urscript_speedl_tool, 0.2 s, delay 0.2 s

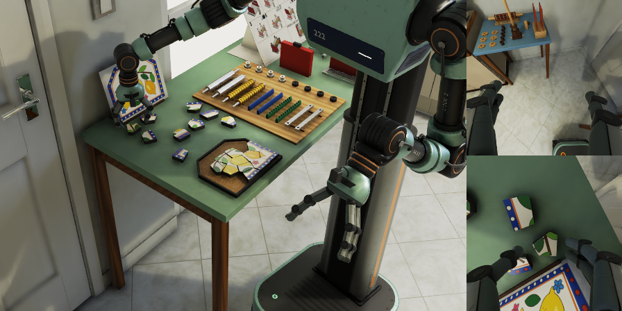R -310 1088 1525, 0 100 0, -95 0 -30, 66, tips 0 -42 145, 12 41 147, -12 41 147. L 183 831 787, -52 70 -48, -62 8 78, 126, tips 0 75 145, 12 -74 147, -12 -74 147. Base. Camera 1130, 1 63 78, 100 -2 0

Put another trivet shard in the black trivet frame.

speedl(in_tool([-0.001, 0.000, 0.030, 0.00, 0.00, 0.00]), a=5) # right
rq_move(148) # right
set_thumb([0.000, 0.013, 0.000]) # right
set_index([0.000, -0.012, 0.000]) # right
set_middle([0.000, -0.012, 0.000]) # right
speedl(in_tool([0.000, 0.000, 0.000, 0.00, 0.00, 0.00]), a=5) # left
rq_move(0) # left
set_thumb([0.000, 0.000, 0.000]) # left
set_index([0.000, 0.000, 0.000]) # left
set_middle([0.000, 0.000, 0.000]) # left
set_base([0.000, 0.000, 0.00])
